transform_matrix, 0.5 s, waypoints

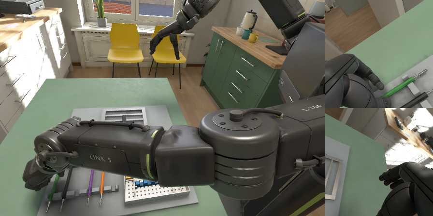R 546 -12 261, 0 0 -100, 100 0 0, 81, tips 13 -10 103, 18 89 104, 3 90 105, -11 90 102, -24 88 86. L 690 417 44, 1 -23 -97, -87 -48 11, 7, tips 12 -25 105, 13 -53 106, 5 -36 62, -8 -33 56, -18 -33 50. Base. Camera 383 572 481, 19 -77 -61, -94 -31 9
right matrix: 0.000 1.000 -0.001 0.546 1.000 0.000 -0.002 -0.012 -0.002 -0.001 -1.000 0.261; gripper: 0.081; thumb: 0.013 -0.010 0.103; index: 0.018 0.089 0.104; middle: 0.003 0.090 0.105; ring: -0.011 0.090 0.102; little: -0.024 0.088 0.086
left matrix: 0.494 -0.870 0.005 0.690 -0.845 -0.481 -0.234 0.417 0.206 0.111 -0.972 0.044; gripper: 0.007; thumb: 0.012 -0.025 0.105; index: 0.013 -0.053 0.106; middle: 0.005 -0.036 0.062; ring: -0.008 -0.033 0.056; little: -0.018 -0.033 0.050
base: 0.000 0.000 0.000

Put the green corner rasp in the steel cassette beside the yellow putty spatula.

right matrix: 0.000 1.000 -0.002 0.545 1.000 0.000 -0.002 -0.011 -0.002 -0.002 -1.000 0.261
left matrix: 0.493 -0.870 0.018 0.692 -0.845 -0.483 -0.227 0.420 0.206 0.097 -0.974 0.026; thumb: 0.013 -0.025 0.104; index: 0.013 -0.052 0.105; middle: 0.005 -0.037 0.062
